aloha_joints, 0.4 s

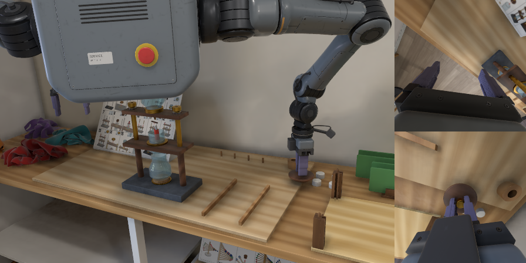R joints 74 82 -121 106 -45 -13 19, 287 -478 60, 0 0 -100, 100 1 0, 20. L joints 119 55 -130 122 -69 6 -27, 400 301 283, 0 0 -100, 1 -100 0, 93. Torso joints 589. Base. Camera -848 -170 611, 94 3 -33, 1 -100 -7
[2.082, 0.962, -2.265, 2.136, -1.206, 0.104, -0.465, 0.99, 1.295, 1.427, -2.104, 1.846, -0.791, -0.233, 0.325, 0.22, 0.589, 0.000, 0.000, 0.000]

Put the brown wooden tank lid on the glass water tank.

[2.082, 0.962, -2.264, 2.136, -1.206, 0.104, -0.464, 0.98, 1.426, 1.489, -1.954, 2.063, -1.103, -0.247, 0.508, 0.00, 0.589, 0.000, 0.000, 0.000]
